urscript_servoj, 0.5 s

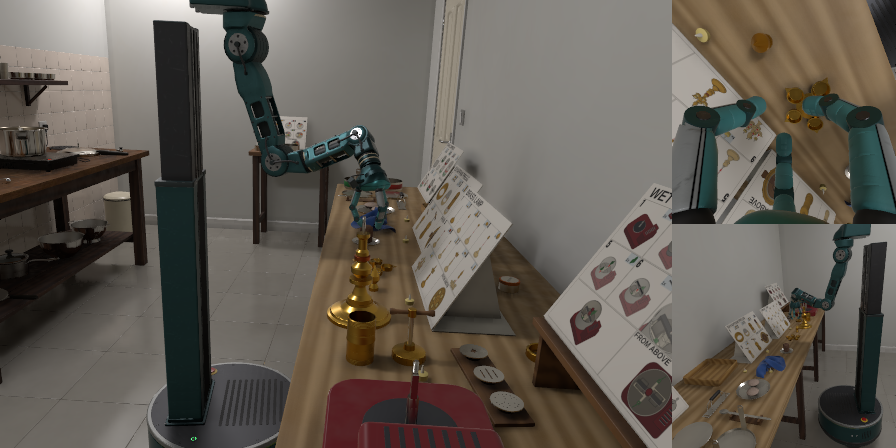R joints 22 12 103 -35 -83 -132, 445 -222 170, 7 -10 -99, -26 96 -12, 43, tips 0 -29 153, 26 15 152, -26 15 153. Torso joints 803. Base. Camera 194 -1569 535, 10 96 -26, 99 -10 4
servoj([0.3757, 0.2056, 1.8060, -0.6080, -1.4476, -2.2962])
rq_move(181)
set_thumb([0.000, -0.029, 0.153])
set_index([0.026, 0.015, 0.152])
set_middle([-0.026, 0.015, 0.153])
set_torso([0.803])
set_base([0.000, 0.000, 0.0000])

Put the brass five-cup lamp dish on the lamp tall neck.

servoj([0.2247, 0.1933, 1.6471, -0.5624, -1.4065, -2.2217])
rq_move(180)
set_thumb([0.000, -0.030, 0.153])
set_index([0.027, 0.016, 0.152])
set_base([0.000, 0.000, 0.0002])
